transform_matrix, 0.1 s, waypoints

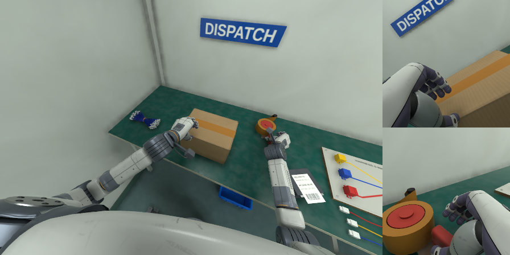R 658 -381 48, 71 6 -70, 36 -89 28, 52, tips 15 13 124, 21 80 125, 4 80 125, -13 80 121, -27 83 109. L 487 73 197, 46 -26 -85, -83 20 -51, 36, tips 15 -21 125, 21 -72 125, 4 -72 125, -13 -74 121, -27 -75 109. Base. Camera 126 14 664, 63 12 -77, 19 -98 0
right matrix: 0.610 0.355 0.708 0.658 0.449 -0.892 0.061 -0.381 0.653 0.281 -0.703 0.048; gripper: 0.052; thumb: 0.015 0.013 0.124; index: 0.021 0.080 0.125; middle: 0.004 0.080 0.125; ring: -0.013 0.080 0.121; little: -0.027 0.083 0.109
left matrix: -0.307 -0.834 0.458 0.487 -0.944 0.205 -0.260 0.073 0.124 -0.512 -0.850 0.197; gripper: 0.036; thumb: 0.015 -0.021 0.125; index: 0.021 -0.072 0.125; middle: 0.004 -0.072 0.125; ring: -0.013 -0.074 0.121; little: -0.027 -0.075 0.109
base: 0.000 0.000 0.000

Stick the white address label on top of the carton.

right matrix: 0.610 0.356 0.708 0.659 0.451 -0.891 0.060 -0.382 0.652 0.282 -0.703 0.095; thumb: 0.016 0.013 0.124; index: 0.022 0.081 0.125; middle: 0.004 0.079 0.125
left matrix: -0.307 -0.834 0.458 0.487 -0.944 0.205 -0.260 0.073 0.123 -0.512 -0.850 0.197; index: 0.021 -0.071 0.125; ring: -0.013 -0.074 0.122; little: -0.028 -0.075 0.109
